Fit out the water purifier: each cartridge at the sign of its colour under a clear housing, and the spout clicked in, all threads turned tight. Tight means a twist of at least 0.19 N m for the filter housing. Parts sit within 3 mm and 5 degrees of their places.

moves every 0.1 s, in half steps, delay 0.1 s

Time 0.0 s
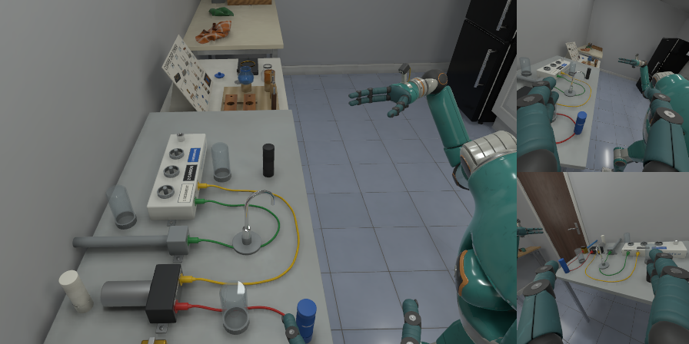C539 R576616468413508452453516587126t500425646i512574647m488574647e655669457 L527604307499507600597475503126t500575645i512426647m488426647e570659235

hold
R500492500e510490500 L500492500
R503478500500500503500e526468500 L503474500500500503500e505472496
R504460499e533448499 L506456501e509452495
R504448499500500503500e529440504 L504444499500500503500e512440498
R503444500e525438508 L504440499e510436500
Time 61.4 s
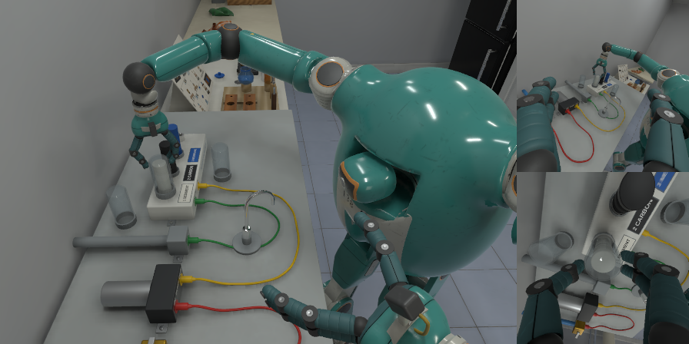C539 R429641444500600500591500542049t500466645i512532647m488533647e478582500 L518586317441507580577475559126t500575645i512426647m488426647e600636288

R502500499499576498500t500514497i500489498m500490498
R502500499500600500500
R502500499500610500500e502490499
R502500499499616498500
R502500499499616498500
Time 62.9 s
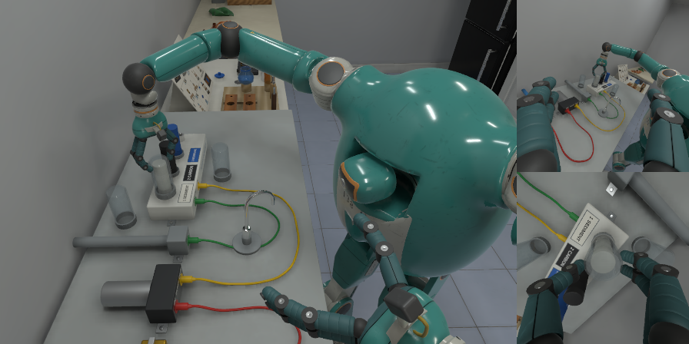C539 R429642444500600500411500454048t500466645i512532647m488532646e478581500 L518586317441507580577475559126t500575645i512426647m488426647e600636288

R500500500500616500500
R499500498499618498500
R500500500498618501500
R500500500498616501500e503488500
R500500500500610500500
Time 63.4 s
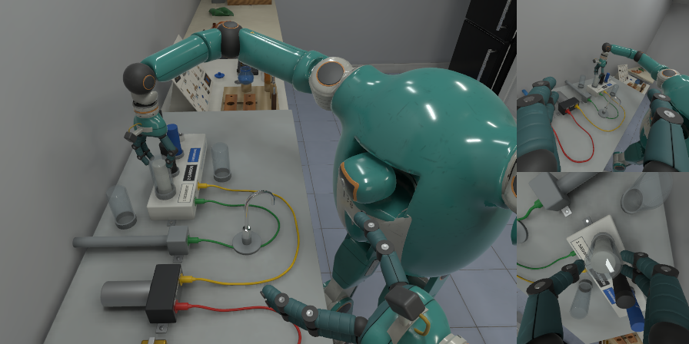C539 R429642444500600500419500558048t500467645i512532647m488533646e478580500 L518586317441507580577475559126t500575645i512426647m488426647e600636288

R500500500500602500500
R500500500500592500500
R501500502499584498500
R501500502499574498500
R503500503502564499500
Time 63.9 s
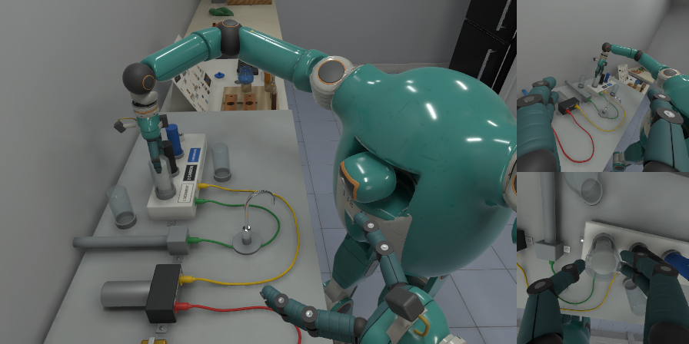C539 R429642444500600499487501599048t500467645i512532647m488533646e478580500 L517586317441507580577475559126t500575645i512426647m488426647e601636288

R501500502500550500500
R500500500500538500500
R501500502500522500500
hold
hold
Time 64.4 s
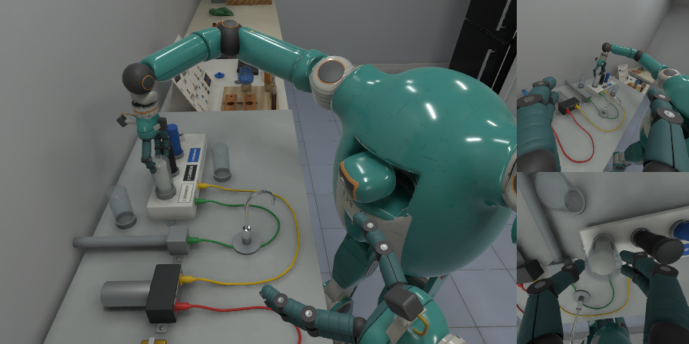C539 R428642444499600500514500599048t500467645i512531647m488533646e478580500 L517586317441507580577475559126t500575645i512426647m488426647e600636288

R506498501t500511498i500493499m500493499
Rt500504500i500498500m500498500
R506496501t500499500i500501500m500501500
R504492499t500498500i500502500m500502500
R503474500t500497500i500503500m500504500
R495456497500496500500t500501500i500500499m500501500
R465444482500472500500t500496500i500506500m500505500
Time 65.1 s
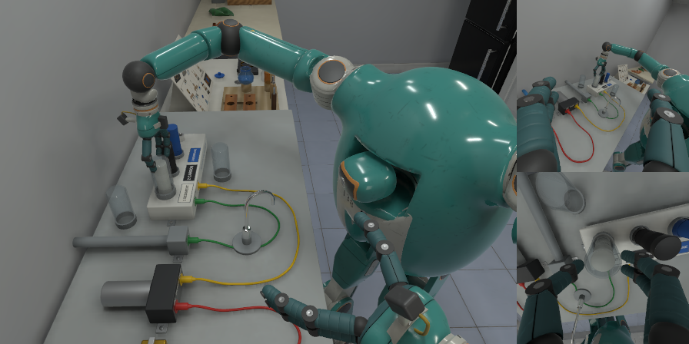C539 R429638444500600500515500599054t500463646i512534647m488536646e478578500 L518586317441507580577475559126t500575645i512426647m488426647e601636288

R435450468500446500500t500492500i500510500m500508500
R419484458501428502500
R415522456503418500500e456528412
R421550461503418500500
R434558467501426502500
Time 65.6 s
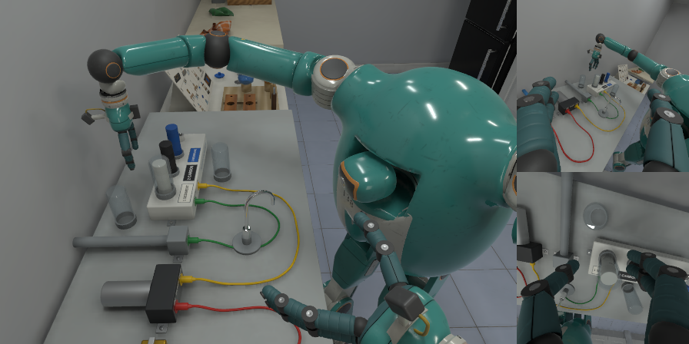C539 R410634435501600500457501591070t500456646i512543647m488543647e467585479 L518586317441507580577475559126t500575645i512426647m488426647e601636289

R451554476500442503500
R466540484500460503500
R481522493501478502500
R492510496501492502500
R497502500500498503500
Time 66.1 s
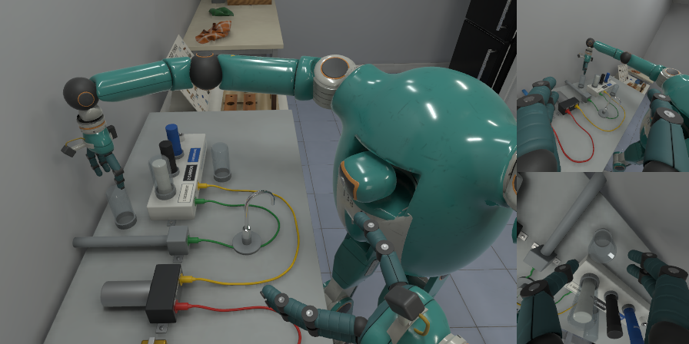C539 R400644430501600500426500567071t500456646i512544647m488543646e464590468 L518586317441507580577475559126t500575645i512426647m488426647e601636289

hold
hold
hold
R502518499t500502500i500498500m500498500
R504534499t500506499i500495500m500495500
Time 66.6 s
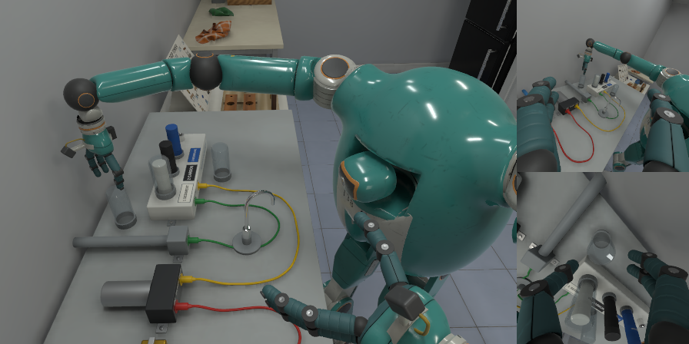C539 R400645430500600500425500566071t500456646i512544647m488543646e464591469 L518586317441507580577475559126t500575645i512426647m488426647e601636289

R504544499t500505500
R502542499t500505500i500495500m500495500
R500534497t500505500i500495500m500495500
R502522499t500505500i500495500m500495500
R500514500t500505500i500495500m500495500
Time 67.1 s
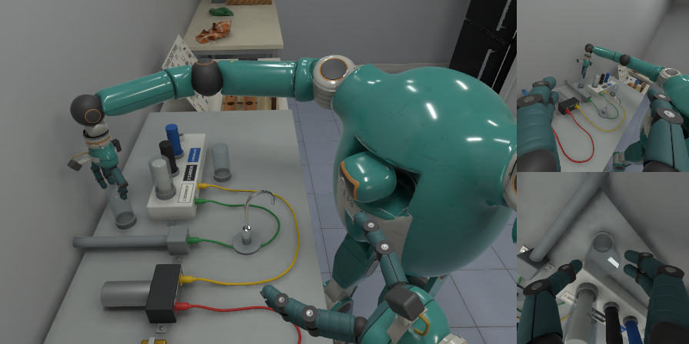C539 R401655430500600500425500566057t500463646i512537647m488537647e464595469 L518586317441507580577475559126t500575645i512426647m488426647e601636289

R500510500t500505500i500495500m500495500
Rt500501500i500495500m500495500
Rt500501500i500499500m500499500
Rt500506499i500496499m500496499
Rt500512498i500493499m500493499
Rt500515497i500491498m500491498
Rt500513497i500491498
R500498503500498500500t500514497i500489498m500489498
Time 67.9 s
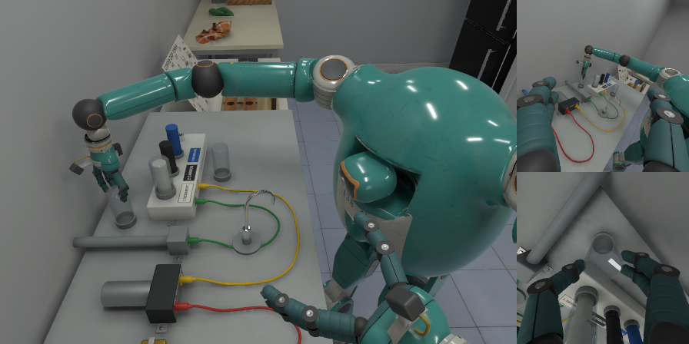C539 R401657430500600500425500566049t500467646i512533647m488533646e464596469 L518586317441507580577475559126t500575645i512426647m488426647e601636289

R499480506500492500500
R502460509500480500500
R505444519500454500500
R510440531502428499500e507464530
R511442538500416500500e508464535
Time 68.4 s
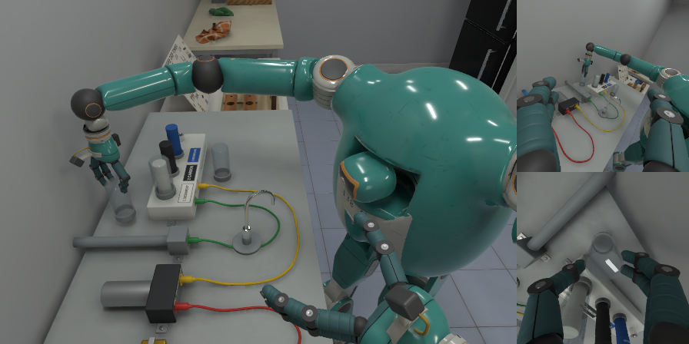C539 R402648433500600500411500545048t500467645i512533647m488533646e465590474 L518586317441507580577475559126t500575645i512426647m488426647e600636288

R512446539500412500500e511472535
R509446539500410500500e513474531
R512454539502410499500e510476528
R511452538502410499500
R510452541503410500500
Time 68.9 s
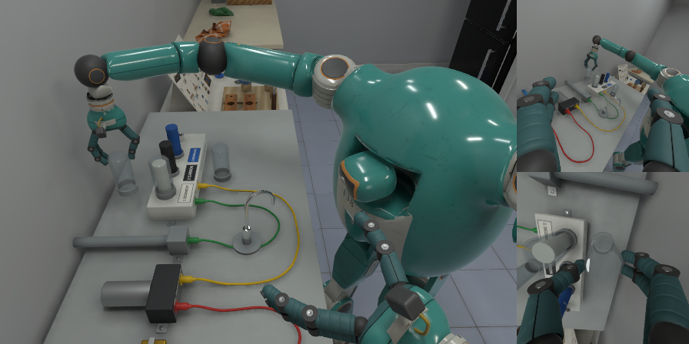C539 R405633444500600500407500464048t500467645i512533647m488533646e469583483 L518587317441507580577475559126t500575645i512426647m488426647e601636289

R511448538501410502500
R511452538502410499500
R511452538502410499500
R511454538502410499500
R515456537502410499500
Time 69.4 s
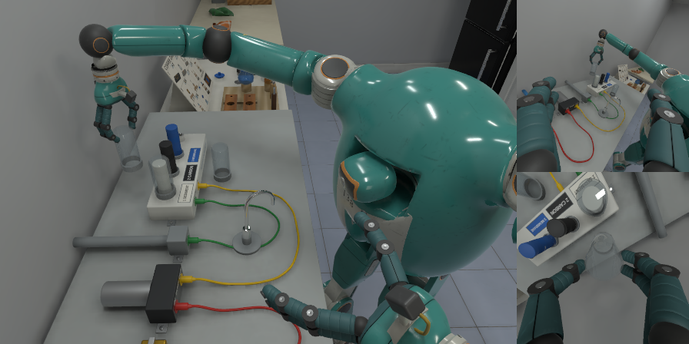C539 R408620455500600500466500406048t500467645i512533647m488533646e472578489 L518586317441507580577475559126t500575645i512426647m488426647e601636288

R515460534500410500500
R517462533500410500500e515480521
R519466529502410499500e517482520
R522472526502410499500e518484522
R525478524502410499500
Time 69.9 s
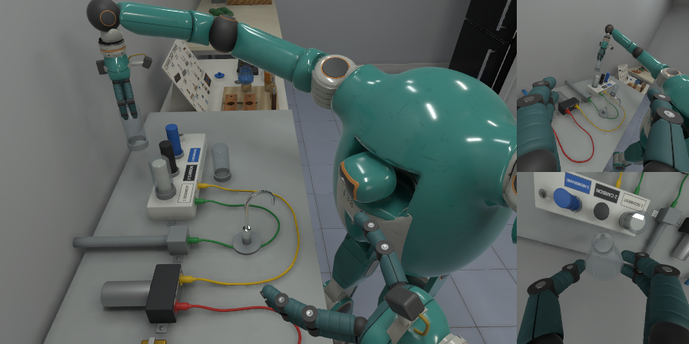C539 R413610463500600500548500412048t500467645i512533647m488533646e477574495 L518586317441507580577475559126t500575645i512426647m488426647e600636288

R526480522500410500500
R528488518500410500500
R533492514500410500500
R536498509502410499500
R537506503502416499500
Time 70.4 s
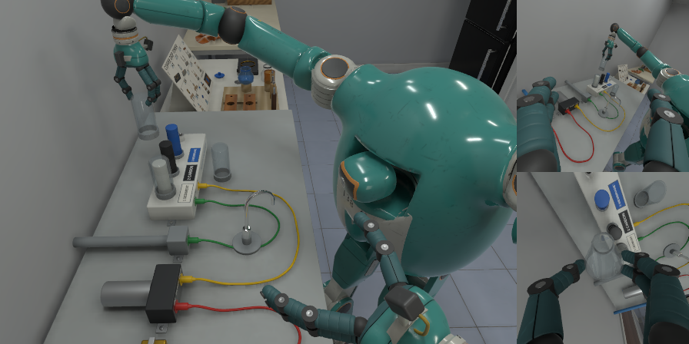C539 R421606468500600500598500479048t500467645i512533647m488533646e483571503 L518586317441507580577475559126t500575645i512426647m488426647e601636289

R537512501500426500500
R530514499500442500500
R523512496500460500500
R513508497499478498500
R504502499499492498500
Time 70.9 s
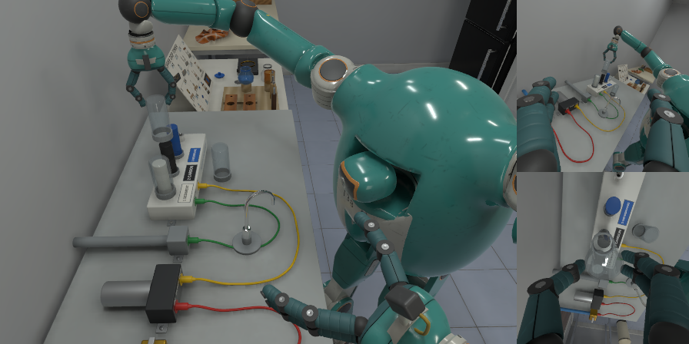C539 R429609468500600500594500533048t500467645i512533647m488533646e489569508 L518586317441507580577475559126t500575645i512426647m488426647e601636289

R500500500500498500500
hold
hold
R498512501
R497526500
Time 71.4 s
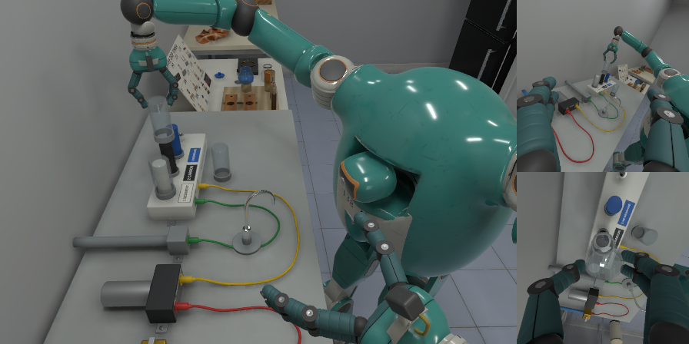C539 R429610468500600500594500535048t500467645i512533647m488533646e489569509 L518586317441507580577475559126t500575645i512426647m488426647e601636288

R497538500
R500544500
R502554499
R502560499
R501562502
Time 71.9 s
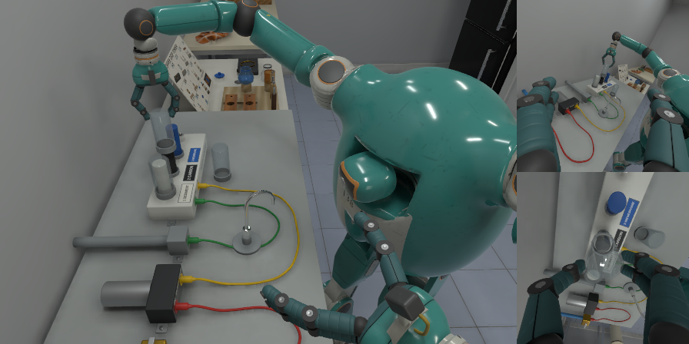C539 R429622468500600500594500535048t500467645i512533647m488533646e490570510 L518586317441507580577475559126t500575645i512426647m488426647e601636288

R500558500
R500550500
R500540500
R500526500
R500516500
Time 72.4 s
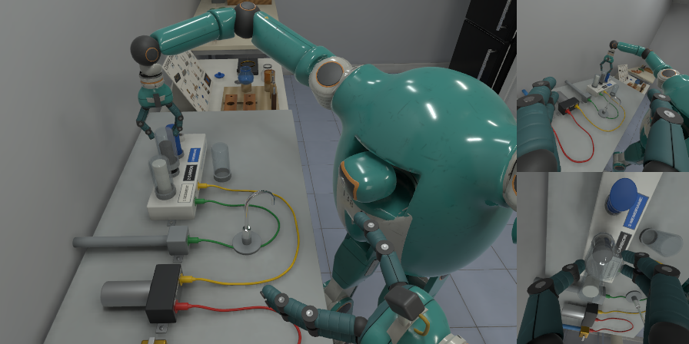C539 R429635468500600500594500535048t500467645i512533647m488533646e490571510 L518586317441507580577475559126t500575645i512426647m488426647e601636288

R500508500
R502504499
hold
R500500500
hold
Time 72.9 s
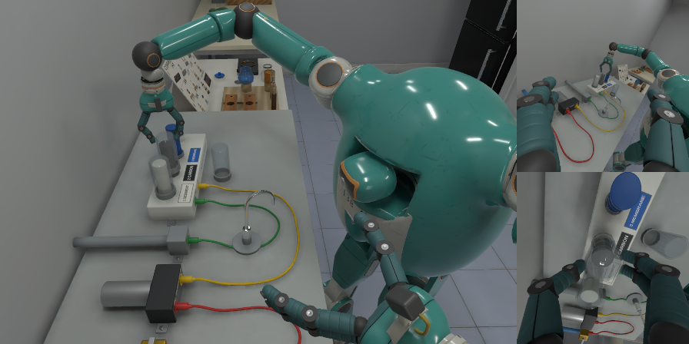C539 R429637468500600500594500535048t500467645i512533647m488533646e490571510 L518586317441507580577475559126t500575645i512426647m488426647e601636288

hold
R500504500499500498500
R500510500
R500512500
R500510500498506501500
R500506500498544501500
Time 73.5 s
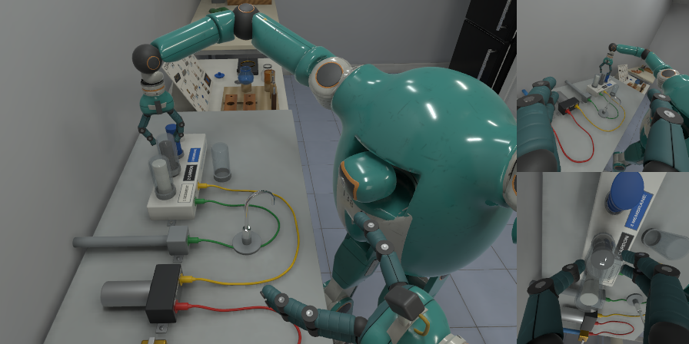C539 R429640468500600499594500533048t500467646i512533647m488533646e489572510 L518586317441507580577475559126t500575645i512426647m488426647e601636288

R501502502500584500500
R501502502500606497500
R503502500499614498500
R503502500500618500500
R503502500499618498500
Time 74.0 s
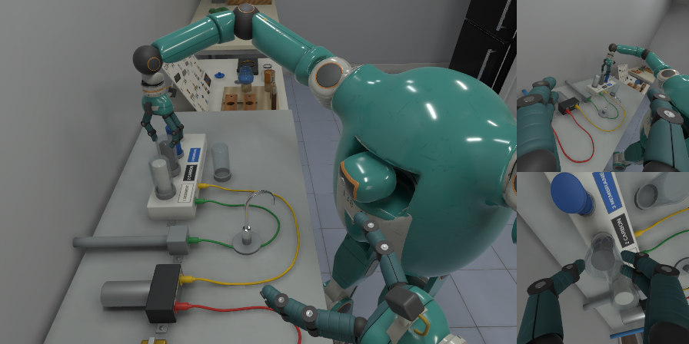C539 R429640468500600499582500442048t500467646i512532646m488532646e489572510 L518586317441507580577475559126t500575645i512426647m488426647e601636289

R503502500499618498500
R502502499500618497500
R502502499500618497500
R502502499499618498500
R502502499500618500500
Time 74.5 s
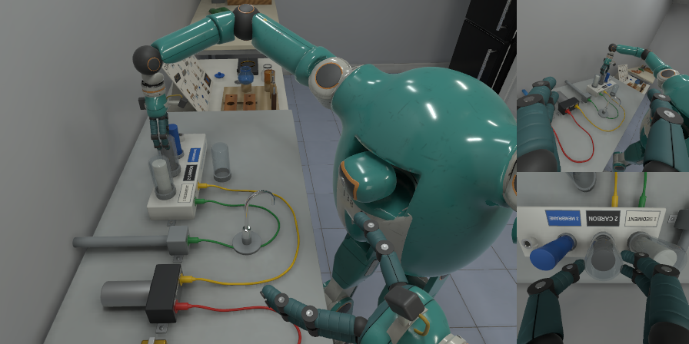C539 R429640468500600500485500401048t500467646i512532646m488532646e489572510 L518586317441507580577475559126t500575645i512426647m488426647e601636289

R502502499500618500500
R502502499499618498500
R500502500499618498500e500492497
R499502498499618498500
R499502498500620500500
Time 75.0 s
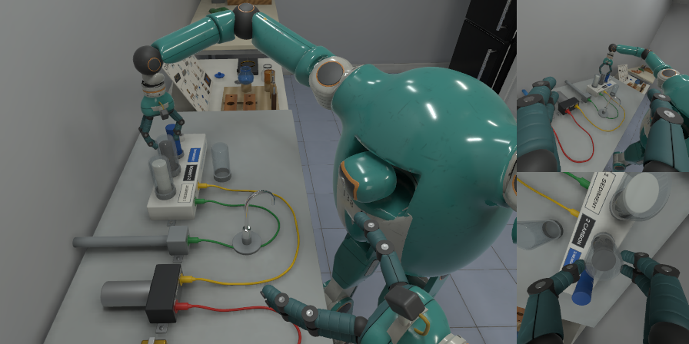C539 R429640468501600500405500470048t500467646i512532646m488532646e489571510 L518586317441507580577475559126t500575645i512426647m488426647e600636288

R500502500500620500500
R500502500500618500500
R499502498499618498500
R498502501499616498500t500511498i500493499m500493499
R498502501500606500500t500504500i500498500m500498500
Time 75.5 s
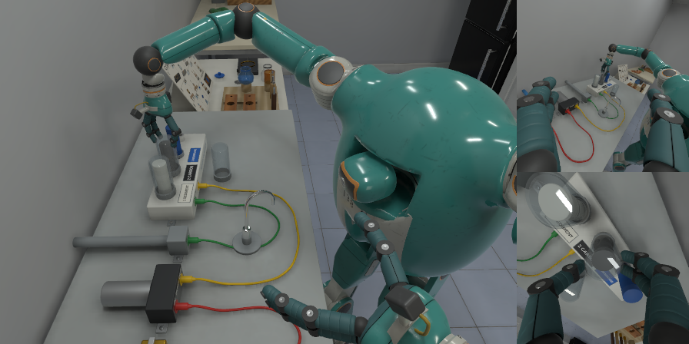C539 R429640468501600499431501572048t500467646i512532646m488532646e489571510 L518586317441507580577475559126t500575645i512426647m488426647e600636288

R498502501500582500500t500499500i500501500m500501500
R498502501500516500500t500498500i500502500m500502500
R498502501500448500500t500497500i500503500m500503500
R498502501501406502500t500496500i500504500m500504500
R500500500500388503500t500495499i500504500m500504500
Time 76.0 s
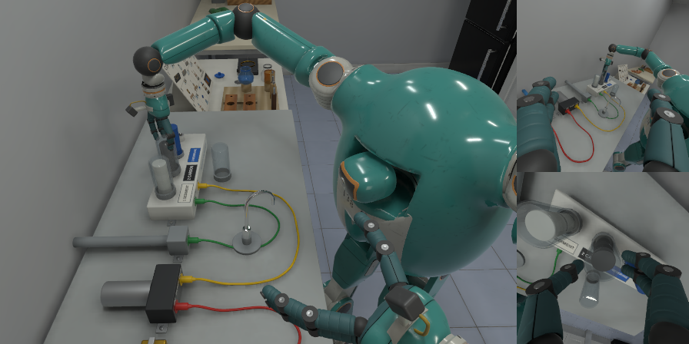C539 R429641468500600500427500569055t500463646i512536647m488536646e489572510 L518586317441507580577475559126t500575645i512426647m488426647e600636288

R500498500498382501500t500497499
R500498500500382500500t500499500
R500500500501382502500
R500500500501382502500
R500500500501382502500
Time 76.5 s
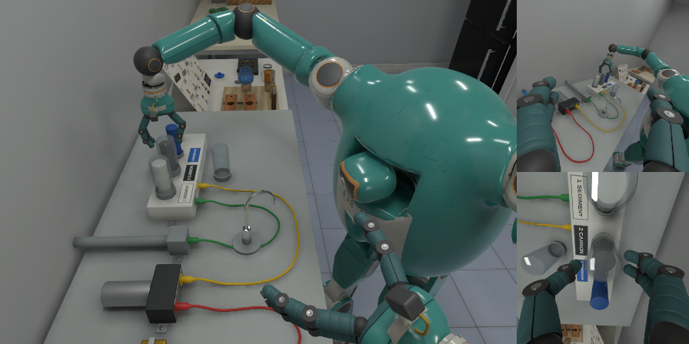C539 R429640468500600500411500455061t500460646i512538647m488538646e489572510 L518586317441507580577475559126t500575645i512426647m488426647e600636288

R500500500500382500500
R500500500500382500500
R498500501501382502500
R500500500501382502500
R500500500500382500500
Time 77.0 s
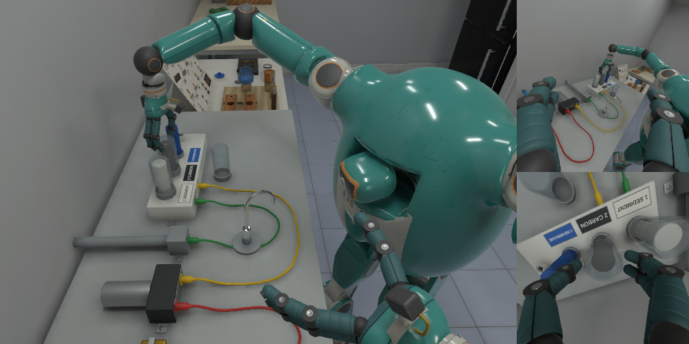C539 R429640468500600500490500401061t500461646i512538647m488538646e489572510 L518586317441507580577475559126t500575645i512426647m488426647e600636288

R500502500500382500500
R500502500501384502500
R500500500501382502500
R500498500500382500500
R500500500500382500500
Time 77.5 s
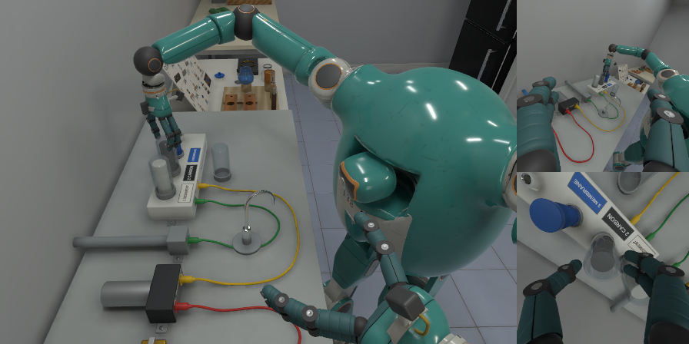C539 R429640468500600500584500446061t500461646i512538647m488538646e489572510 L518586317441507580577475559126t500575645i512426647m488426647e600636288

R500502500501386502500t500504500i500496500m500496500e502492499
R500500500501406502500t500507500i500494500m500494500
R499498498498432501500t500504499i500497500m500497500
R500502500500462500500t500503500i500497500m500498500
Rt500500499i500495500m500495500
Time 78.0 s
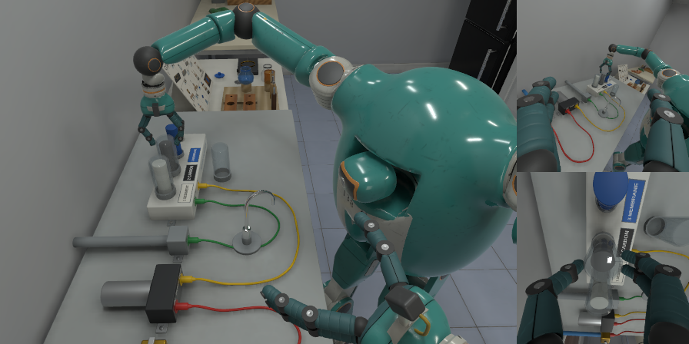C539 R429641468500600499598500519053t500464645i512534647m488534646e489571510 L518586317441507580577475559126t500575645i512426647m488426647e601636288

hold
Ri500500499m500499500
R500500500500506500500t500506500i500498500m500498500
R500500500500538500500t500512499i500494499m500495499
R500500500499572498500t500515497i500491498m500491498
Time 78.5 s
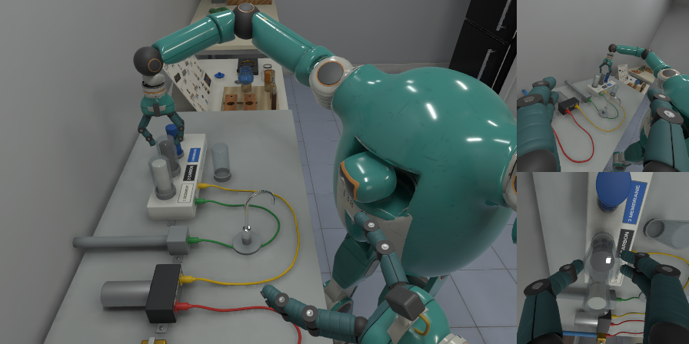C539 R429641468500600500600500500050t500465646i512533647m488533647e489571510 L518586317441507580577475559126t500575645i512426647m488426647e601636288

R500500500499598498500i500491498
R502500499500610500500t500514497i500490498m500490498
R502500499500616500500
R500500500499618498500
R500500500499618498500
